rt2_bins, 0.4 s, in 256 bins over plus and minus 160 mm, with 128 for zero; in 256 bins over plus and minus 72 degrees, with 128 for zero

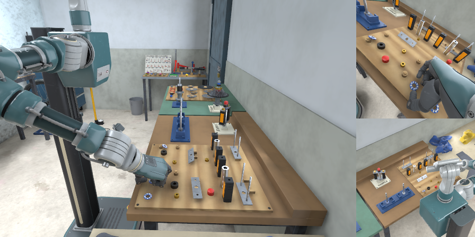R 384 -349 5, -11 28 -95, 92 38 0, 21, tips 17 22 107, 17 72 108, 6 44 74, -10 40 66, -21 39 60. Base. Camera 498 -869 440, -6 92 -38, 100 7 1

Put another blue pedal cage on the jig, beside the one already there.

0 128 128 122 128 128 128 199 128 128 128 128 128 128 128 128 128 128 128 128 128 128 128 128 128 128
